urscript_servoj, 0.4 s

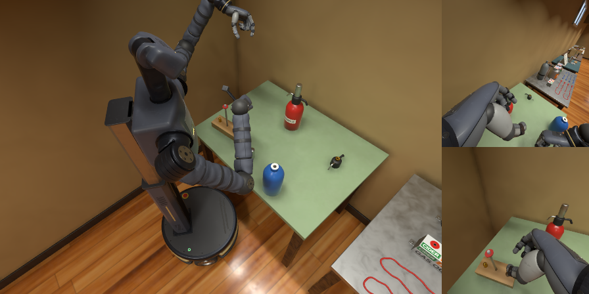R joints 39 0 -61 113 37 -76 57, 339 215 1052, -36 47 -81, 80 61 0, 14, tips 15 26 124, 15 67 125, 6 44 74, -10 40 66, -21 39 60. L joints 35 73 18 107 109 -91 45, 419 353 1340, 0 -71 -70, -100 0 -1, 29, tips 15 -16 124, 15 -76 126, 7 -44 74, -10 -40 66, -21 -39 59. Torso joints 779. Base. Camera 205 -698 1933, 2 61 -79, 98 -15 -9
servoj([0.6813, -0.0058, -1.0578, 1.9693, 0.6431, -1.3323, 0.9871]) # right
rq_move(217) # right
set_thumb([0.015, 0.026, 0.124]) # right
set_index([0.015, 0.067, 0.125]) # right
set_middle([0.006, 0.044, 0.074]) # right
set_ring([-0.010, 0.040, 0.066]) # right
set_little([-0.021, 0.039, 0.060]) # right
servoj([0.6028, 1.2673, 0.3071, 1.8652, 1.8974, -1.5892, 0.7892]) # left
rq_move(179) # left
set_thumb([0.015, -0.016, 0.124]) # left
set_index([0.015, -0.076, 0.126]) # left
set_middle([0.007, -0.044, 0.074]) # left
set_ring([-0.010, -0.040, 0.066]) # left
set_little([-0.021, -0.039, 0.059]) # left
set_torso([0.779])
set_base([0.000, 0.000, 0.0000])

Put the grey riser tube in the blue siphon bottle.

servoj([0.8491, -0.1275, -1.3348, 1.7340, 0.6331, -1.0986, 1.1638]) # right
set_index([0.015, 0.068, 0.125]) # right
set_middle([0.006, 0.044, 0.075]) # right
set_ring([-0.010, 0.041, 0.066]) # right
servoj([0.6029, 1.2675, 0.3091, 1.8645, 1.8987, -1.5902, 0.7897]) # left
set_thumb([0.015, -0.017, 0.124]) # left
set_index([0.015, -0.077, 0.125]) # left
set_little([-0.020, -0.039, 0.059]) # left
set_base([0.000, 0.000, -0.0001])
